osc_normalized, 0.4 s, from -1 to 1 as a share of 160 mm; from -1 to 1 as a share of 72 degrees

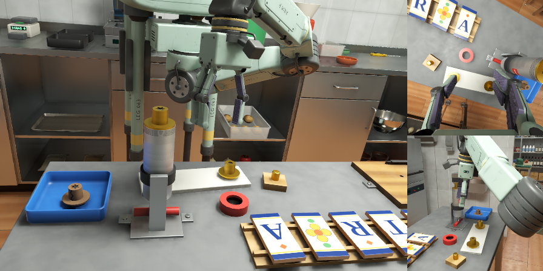R 673 -69 177, 16 -6 -99, 22 -97 9, 75. Camera 1185 -294 386, -85 33 -41, 32 94 9

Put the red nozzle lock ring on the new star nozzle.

[0.156, 0.171, -0.439, 0.021, 0.099, 0.170, -0.24]
